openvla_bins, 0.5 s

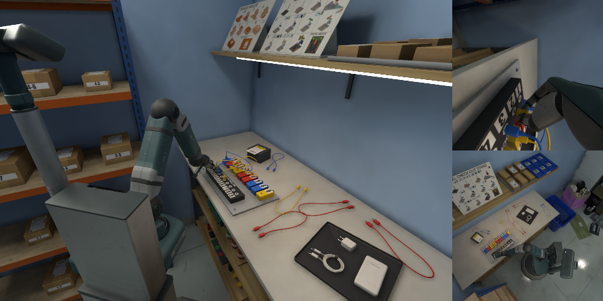R -64 99 1314, 67 46 58, -39 -45 80, 1, tips 16 36 124, 16 58 126, 6 45 63. Base. Camera 742, -3 -89 -45

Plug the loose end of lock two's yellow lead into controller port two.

128 128 129 128 128 128 0 128 128 128 128 128 128 128 128 128 128 128 128
